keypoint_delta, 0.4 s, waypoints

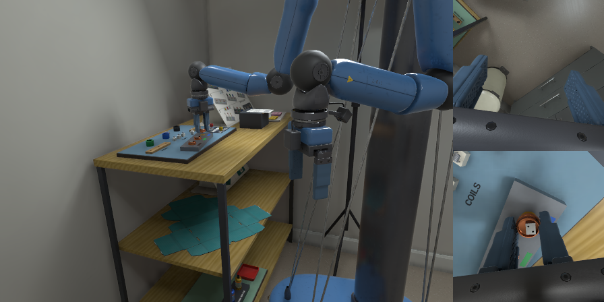R -112 282 1211, 0 100 0, 91 0 41, 28. L 154 261 587, 0 100 0, 24 0 -97, 94. Base. Camera 1200, -1 30 95, 100 5 0

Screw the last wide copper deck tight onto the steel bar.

R501505500524501511474501489 L500500500 B500500500
